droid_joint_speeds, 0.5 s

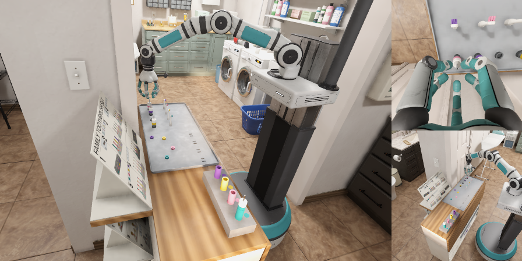R joints 30 66 55 0 59 -58, 671 -356 102, 0 0 -100, 89 46 0, 38, tips 0 -27 146, 26 -9 146, 16 22 146, -16 22 146, -26 -9 146. Torso joints 814. Base. Camera 902 851 632, -35 -77 -53, -93 37 9

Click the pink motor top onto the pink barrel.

[-0.01, 0.01, 0.00, 0.00, -0.01, 0.01, 0.76, 0.000, 0.000, 0.000, 0.000, 0.000, 0.000, 0.000, 0.000, 0.000, 0.000, 0.000, 0.000, 0.000, 0.000, 0.000, 0.000, 0.000, 0.000, 0.000]
